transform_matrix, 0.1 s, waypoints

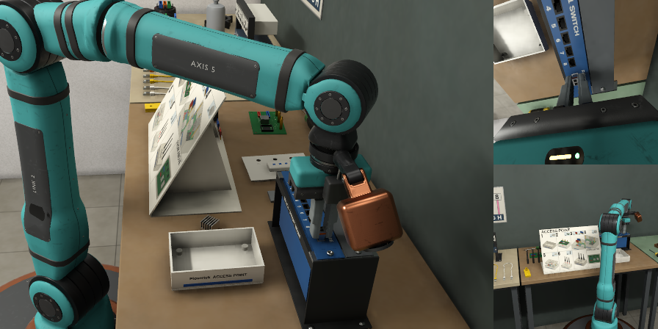R 615 64 156, 0 0 -100, 75 66 0, 10. Base. Camera 847 -574 660, -43 74 -51, 85 53 5
matrix: -0.661 0.750 -0.002 0.615 0.750 0.661 0.001 0.064 0.002 0.000 -1.000 0.156; gripper: 0.010
base: 0.000 0.000 0.000

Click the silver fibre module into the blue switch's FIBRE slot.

matrix: -0.655 0.756 -0.002 0.615 0.756 0.655 0.001 0.064 0.001 -0.001 -1.000 0.155; gripper: 0.000
base: 0.000 0.001 -0.001
